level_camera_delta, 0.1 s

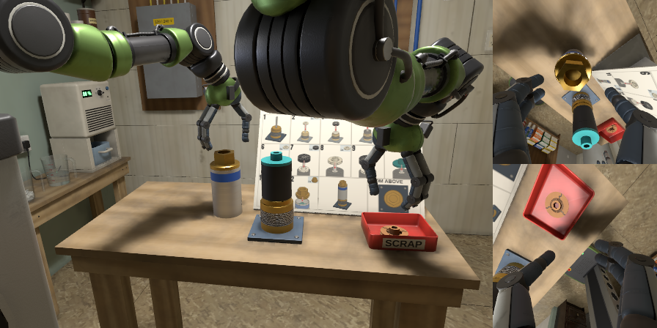R 265 246 583, 0 100 0, 51 0 -86, 59, tips 0 -39 145, 12 38 146, -12 38 146. L -57 178 809, 0 100 0, 85 0 53, 92, tips 0 55 145, 12 -54 147, -12 -54 147. Base. Camera 1177, -1 29 96, 100 4 0

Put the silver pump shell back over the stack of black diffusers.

R500500500500500500501t500500500i500500500m500501500 L495501505501498500501t500500500i500500500m500500500 B500500500
